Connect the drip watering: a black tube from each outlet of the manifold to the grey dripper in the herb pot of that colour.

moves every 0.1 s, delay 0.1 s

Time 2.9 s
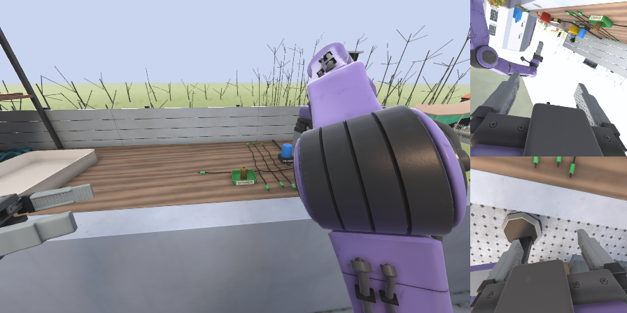C526 R553549356500600500589500546094e525518280 L437546299585507552448518583094e369580199 E473526

hold
R500498500 L500498500
R500493500e500493500 L500493500e500493500
R500484500e500484500 L500485500e500484500
R500475500e500476500 L500475500e500476500
R501468500e502471500 L500468499e500471502
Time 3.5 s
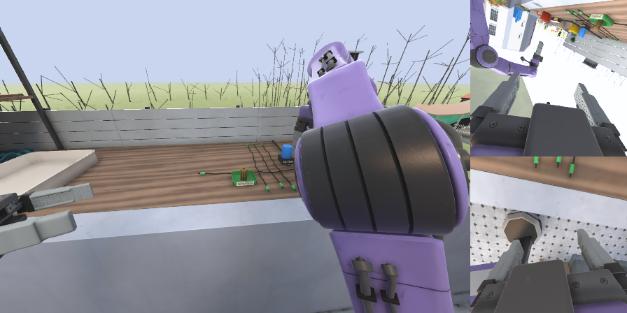C526 R553549356500600500589500546094e525518280 L437546299585507552448519583094e369579199 E473526

R501465500e503470500 L500465500e500469502
R500467500e503470500 L500466500e500469502
R500470500e501471500 L501469500e500470501
R500472500e500471500 L501472500e500472500
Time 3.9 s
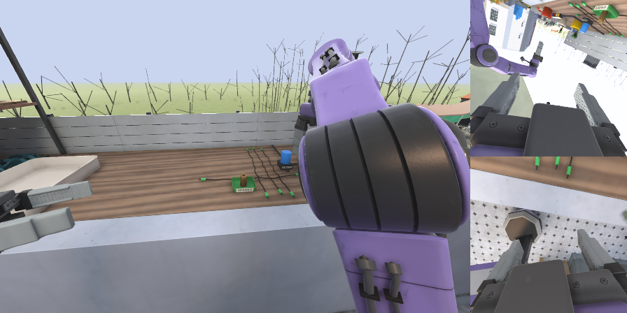C526 R553548356500600500589500546094e526519280 L437544299585507552448518583094e369580199 E473526

R500471500e500471500 L500472500e500472500
R500471500e500471500 L500472500e500471500
R500472500e499471500 L500472500e500471499
R500471500e499471500 L500471500e500471500
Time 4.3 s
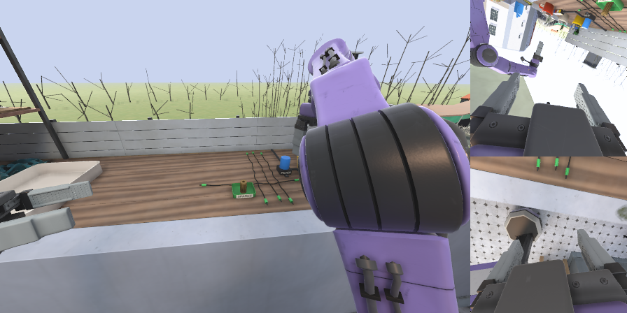C526 R553548356500600500589500546094e526518280 L437544299585507552448519583094e369579199 E473526

R500473500e498471500 L500473500e500471499
R500478499e496473499 L500478500e500473497
R500486499e496481499 L500486500
hold
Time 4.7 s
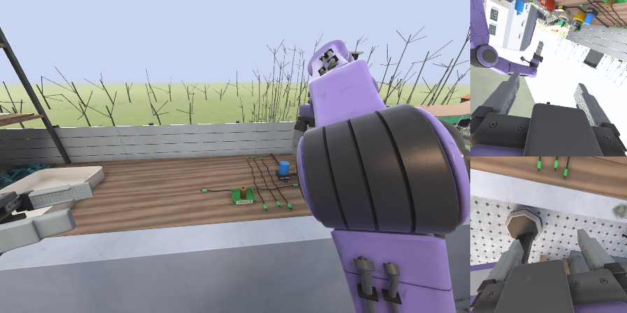C526 R553549356500600500589500546094e526519280 L437545299585507552448518583094e369580199 E473526

R500498500 L500498500
L500499500
hold
hold
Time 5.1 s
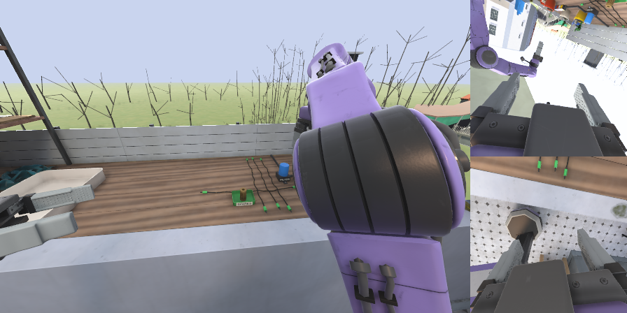C526 R553550356500600500589500546094e525518280 L437546299585507552448519583094e369579199 E473526

hold
B500500499
B499500494
B498500487
B497500478
B496500469
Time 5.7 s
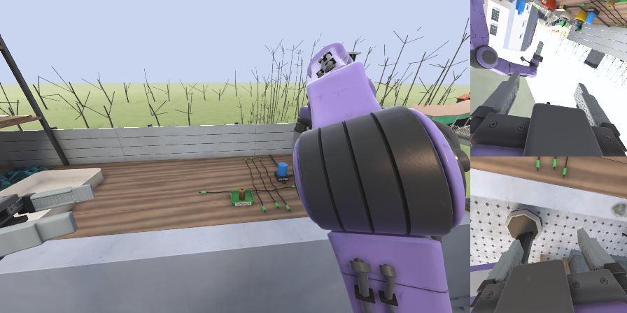C526 R553550356500600500589500546094e525518280 L437546299585507552448519583094e370579199 E473526

R502500500 B495500461
R502500500 B493500453
L501500500 B492500447
B491500440
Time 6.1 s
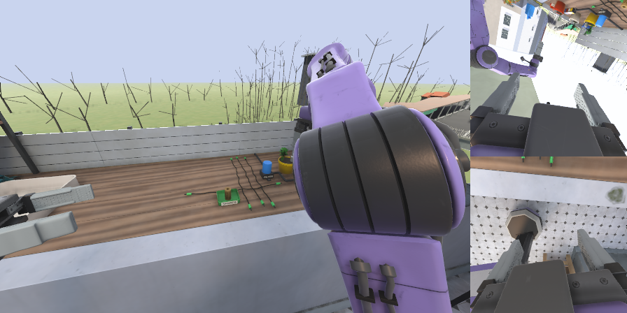C526 R553550356500600500589500546094e525518280 L437546299585507552448519583094e370579199 E473526

R502499499 L502499500 B491501434
B490501428
B489501423
B489501419
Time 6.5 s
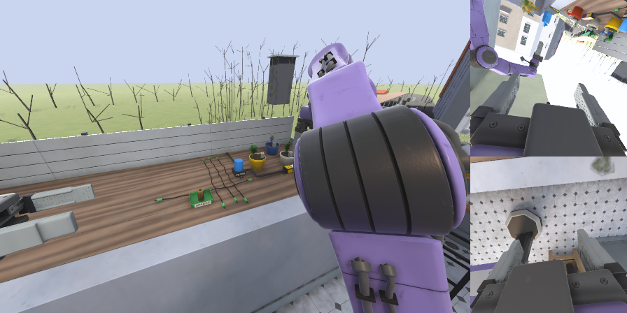C526 R553550356500600500589500546094e525518280 L438546300585507552448519583094e370579199 E473526

B488501415
B488501413
R501500499 B487501411
B487501409
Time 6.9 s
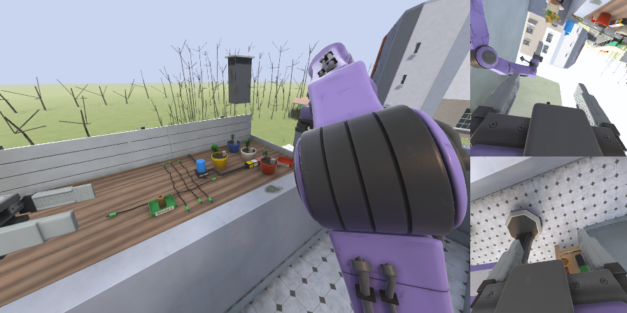C526 R553550356500600500589500546094e527518279 L438546300585507552448519583094e369579203 E473526

B487501408
B488501409
B488501410
L500500500 B488501412
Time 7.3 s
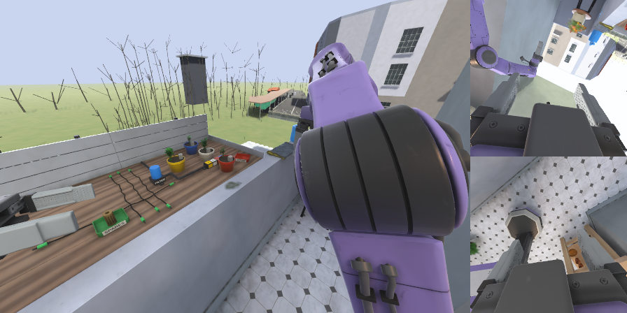C526 R553550355500600500589500546094e525518280 L438546300585507552448519583094e369579199 E473526

B488501414
B488501418
B489501422
B489501428
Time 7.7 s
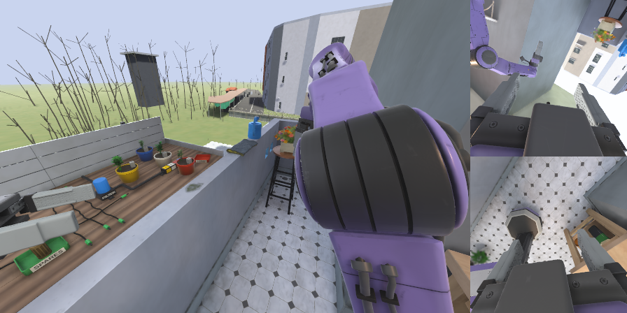C526 R553550355500600500589500546094e527518279 L438546300585507552448519583094e369579202 E473526

R499500500 B491501433
R498500500 B491501439
L499500499 B493501445
B493501453
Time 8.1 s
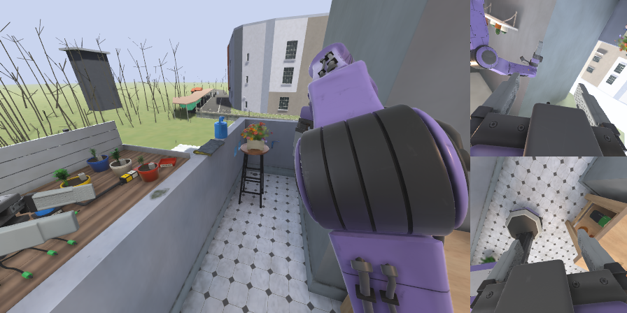C526 R553550355500600500589500546094e525518280 L438546300585507552448518583094e369579199 E473526

L499500499 B494501461
R499499500 B495501469
R499499500 B497500476
B498500484
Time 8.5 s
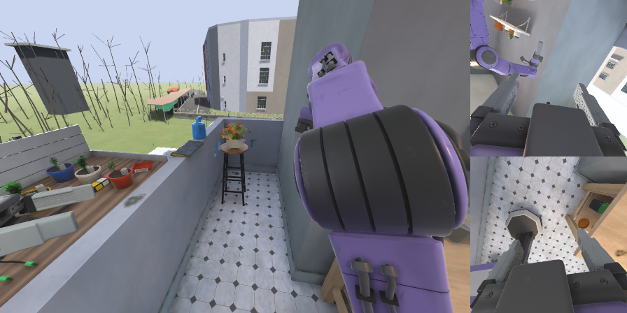C526 R553550355500600500589500546094e525518280 L438546299585507552448518583094e369579199 E473526

R498500501 L498500500
B504500497
B511500498
B520500495
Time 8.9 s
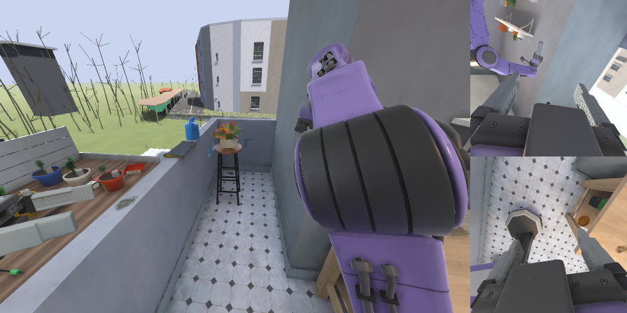C526 R553550356500600500589500546094e525518280 L437546299585507552448518583094e369579199 E473526

B529500492
B538500489
B546500486
B553499484
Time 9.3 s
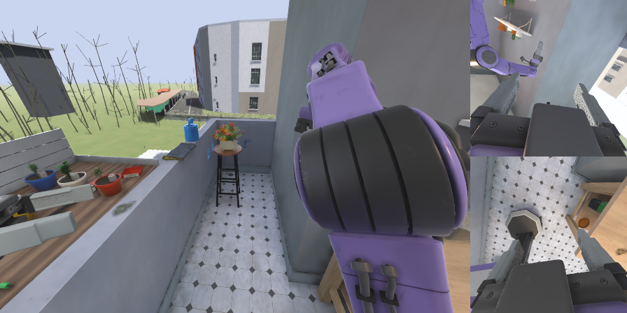C526 R553549356500600500589500546094e525518281 L437546299585507552448518583094e369579199 E473526

B560499483
B565499483
B570499484
R499501502 B573499482
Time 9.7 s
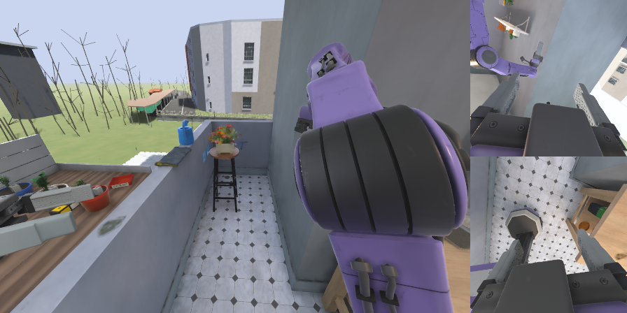C526 R553549356500600500589500546094e524518283 L437546299585507552448518583094e368579203 E473526

B576499481
B577499481
R501500500 B578498480
B577499481
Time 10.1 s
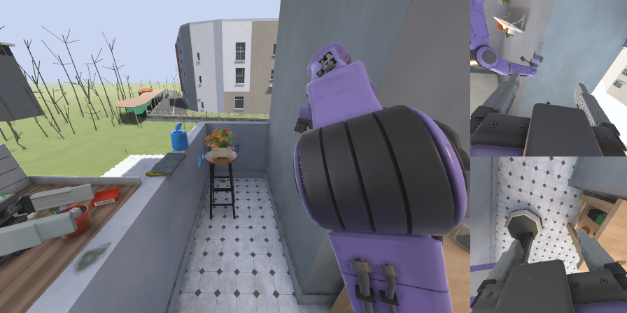C526 R553550356500600500589500546094e524518283 L437546299585507552448519583094e368579203 E473526

B575499481
R500500500 B571499483
B567499482
B562499485
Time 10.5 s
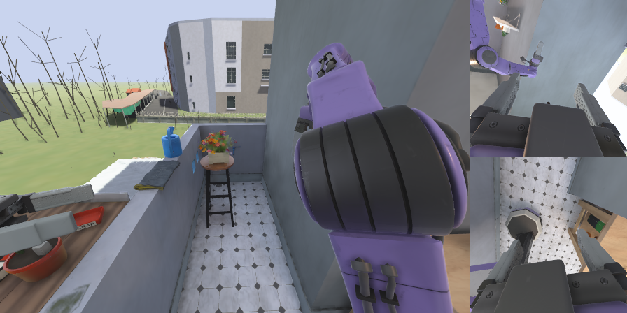C526 R553550356500600500589500546094e526518280 L437546299585507552448519583094e370579198 E473526

B557499487
B550499487
B542499490
B533499492
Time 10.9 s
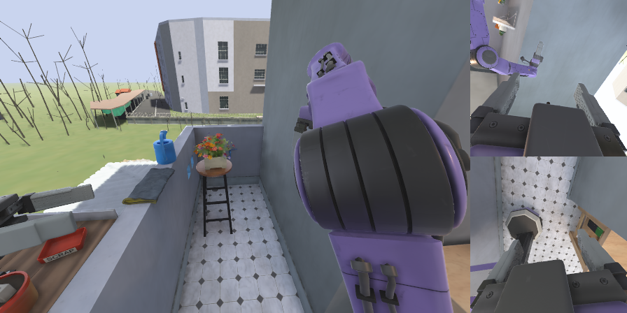C527 R553550356500600500589500546094e525518281 L437546299585507552448519583094e369579200 E473526

B525500495
B516500498
B508500501
B506500509
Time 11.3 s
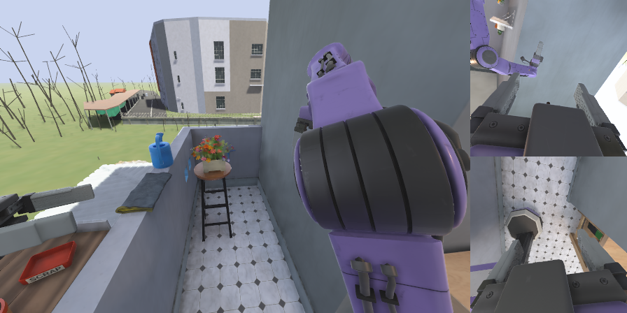C527 R553550356500600500589500546094e525518280 L437546299585507552448519583094e370579198 E473526

B513500525
B523501544
R495501504 L496502503 B532501560
B537502569
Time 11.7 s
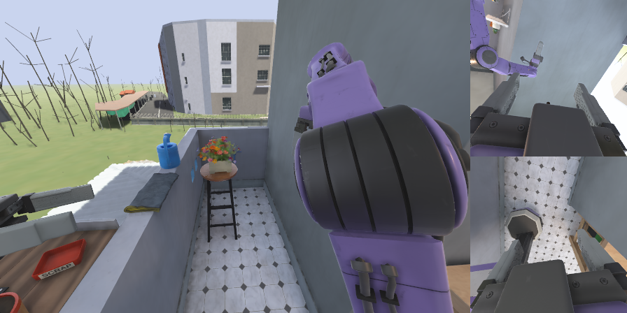C526 R552549356499600501589500546094e524519281 L437545299585507552448518583094e368580200 E473526

L495502502 B539502572
B538502571
B534502563
B528501552
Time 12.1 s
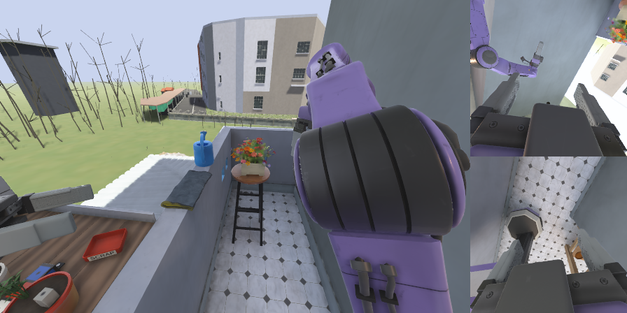C526 R552550356500600500589500546094e523518282 L437546299585507552448519583094e369579196 E473526

L502499499 B518501535
B508500515
R504499497
L505498497
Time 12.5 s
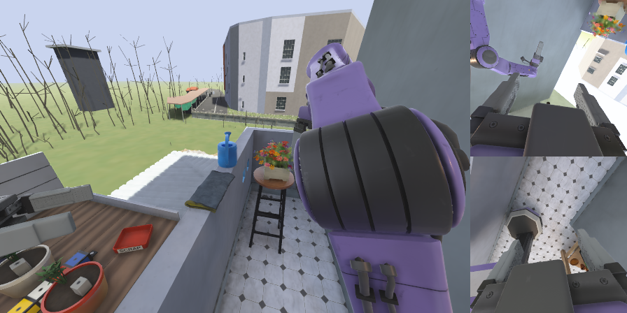C527 R552550356500600500589500546094e526518279 L437546299585507552448519583094e370579198 E473526

R504499497
hold
hold
hold
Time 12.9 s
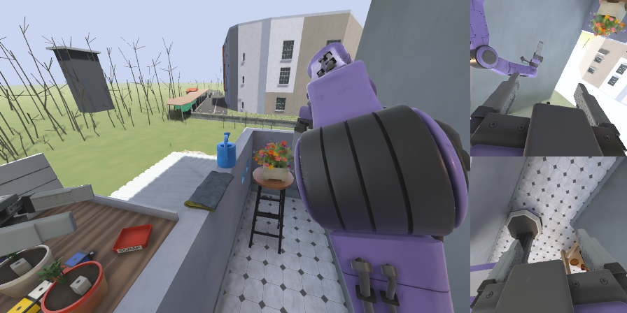C526 R553550356500600500589500546094e525518280 L437546299585507552448518583094e369579199 E473526

hold
hold
E507501
E528503
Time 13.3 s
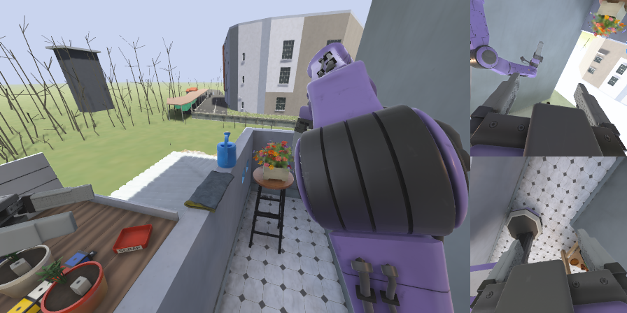C526 R553549356500600500589500546094e525518280 L437546299585507552448518583094e369579199 E473526

E559506
E594509
E625512
E647514
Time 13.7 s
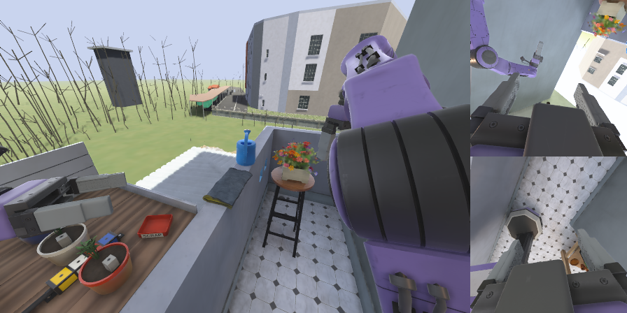C527 R574549344500600500596500529094e534518275 L451546309593507536463519591094e366579222 E483527

E657515
E654515
E638513
E611511
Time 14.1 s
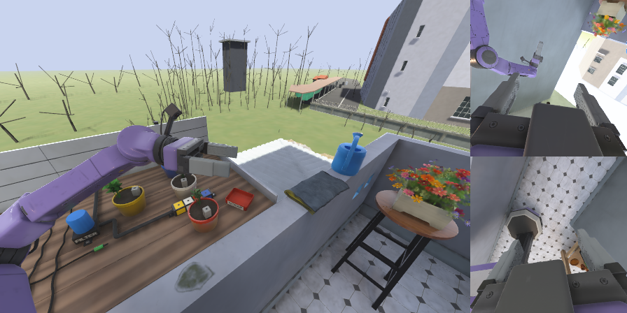C531 R630548271500600500593500463094e555517243 L512544322595507470529519594094e392578307 E522531

E575507
hold
hold
hold
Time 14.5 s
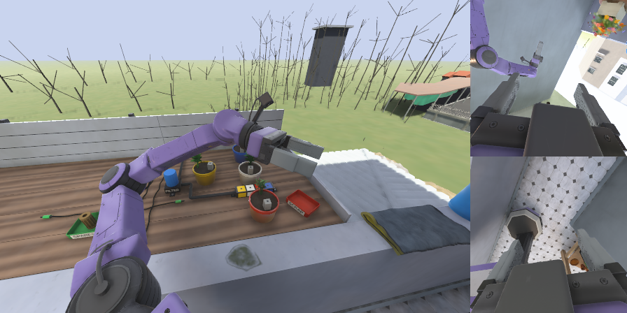C533 R637547229500600500577500436094e557516225 L540544313581507442556518581094e421577336 E540533

hold
hold
hold
L499500501500499500460
L492500508500497501460
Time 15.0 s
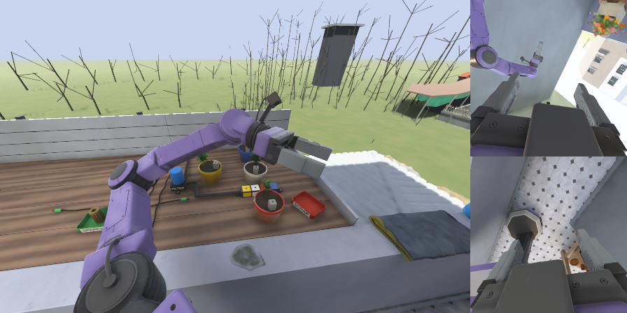C533 R637547226500600500575500434094e557516224 L542543312580507440558519579094e423577338 E541533

L483499518500493502460
L470498532499487504468
L460498543499483505500
L452498551499479506500
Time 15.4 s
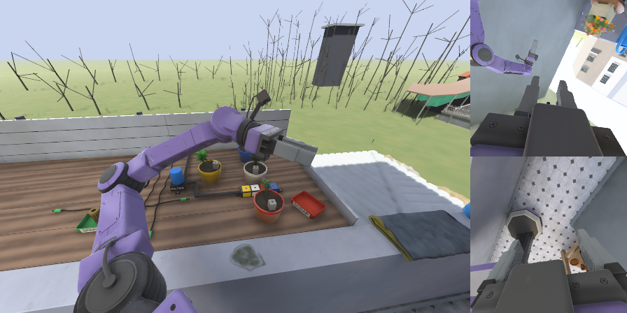C533 R637547226500600500575500434094e556516224 L536543319585509447550520584032e418577335 E541533

L448498554499478506500
L447498556499477506500
L446498557499478507500
L446499557499478507500
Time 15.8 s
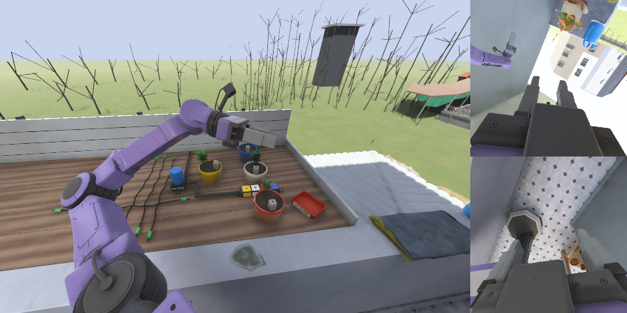C533 R637547226500600500575500434094e557516224 L518543338595515471525524594032e402577321 E541533

L445499558498478507500e477501470
L445500557498477507500
L444500557498477507500
L444500557498477508500
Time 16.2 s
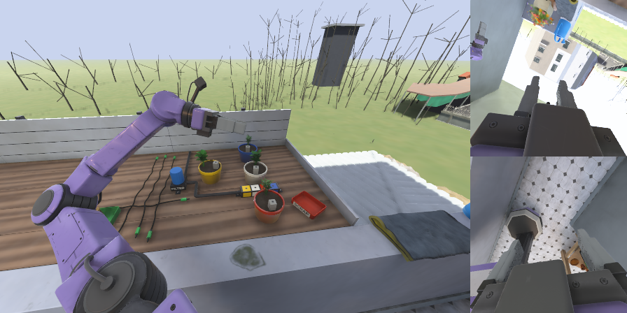C533 R637547226500600500575500434094e557516224 L501542356598521495499527596032e395578313 E541533

L444500557498477508500e492496486
L444501558498478508500
L444502557498478508500
L443503557498478508500
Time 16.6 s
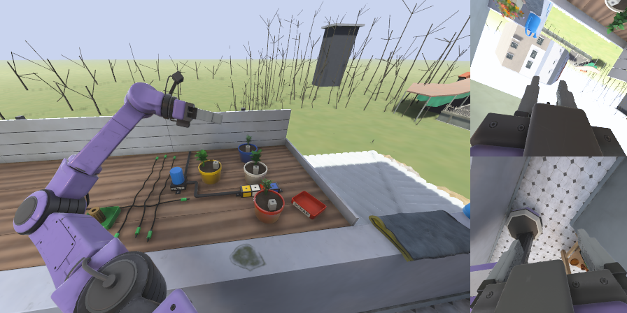C533 R637547226500600500575500434094e557516224 L483543374594529517474528592032e393577309 E541533

L443505557498477508500e502502504
L443509557498476508500e503504506
L443514556497476508500e503503505
L444521555497476508500e501500502
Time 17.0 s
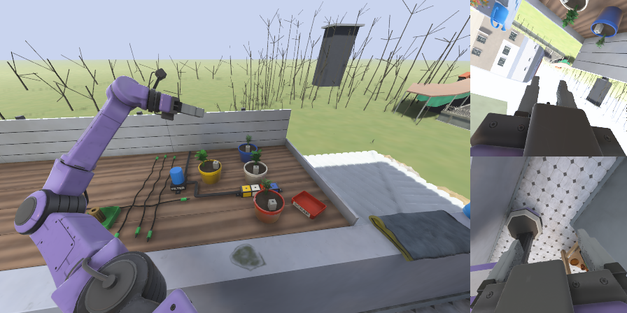C533 R637547226500600500575500434094e557516224 L464545391584538539450527582032e393577310 E541533

L445528553497476509500e499497498
L447535550497476509500
L449542548496475510500
L452549544496476509500
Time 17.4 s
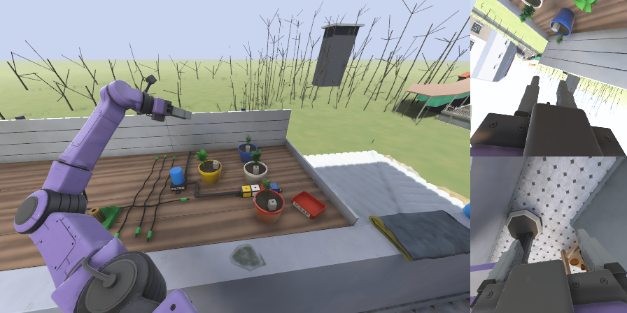C533 R637547226500600500575500434094e557516224 L449553405570545555431525568032e393577310 E541533

L456555541496476509500
L460560538496477509500
L462562535496478509500e497498494
L463563533496479509500e499497498
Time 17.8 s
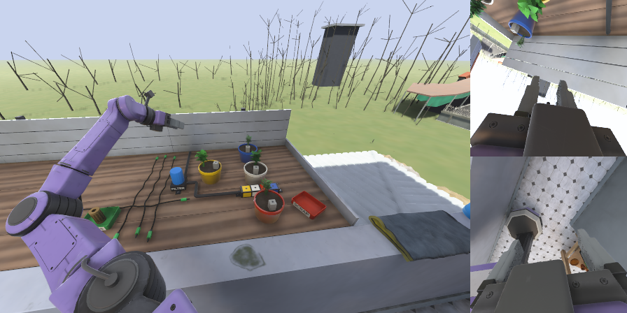C533 R637547226500600500575500434094e557516224 L435570418550554568414521547032e392577307 E541533

L464565531495479509500e501498502
L464565531495479509500e504499507
L464565530495479509500e506500511
L465565530495480509500e509500515
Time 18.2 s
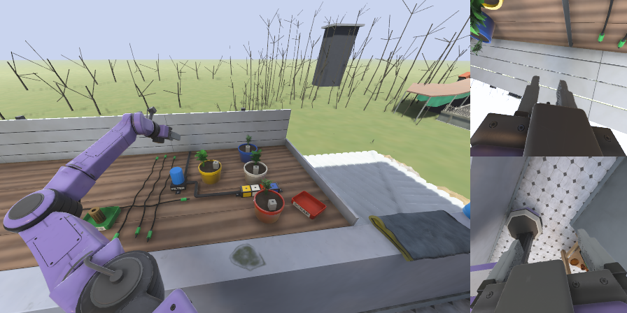C533 R637547226500600500575500434094e557516224 L423589428528562574404514525032e392576307 E541533

L465565529495480509500
L466564529495480508500
L467562528495481508500
L473552523495484507500
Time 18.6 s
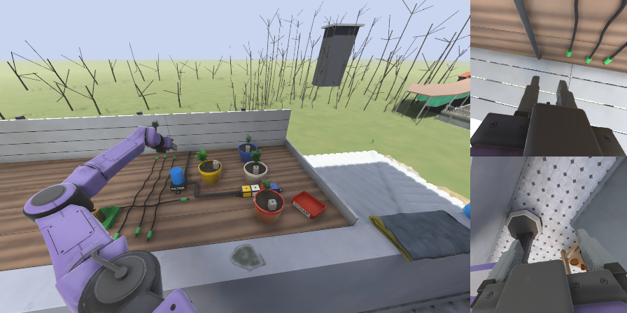C533 R637547226500600500575500434094e557516224 L410612438504568573400505500032e396578315 E541533

L479541518496488506500
L488525511
L495513505499496502500
hold
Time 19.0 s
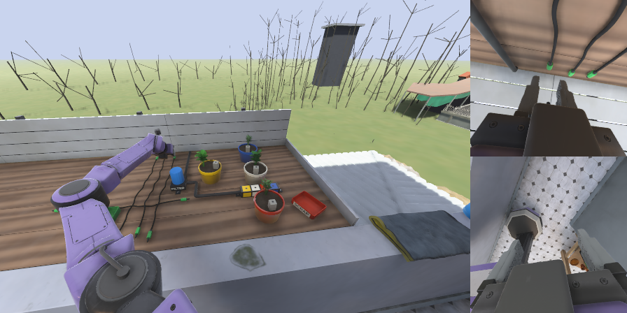C533 R637547226500600500575500434094e557516223 L404622443493571570401500490032e400579320 E541533

hold
hold
hold
hold
hold
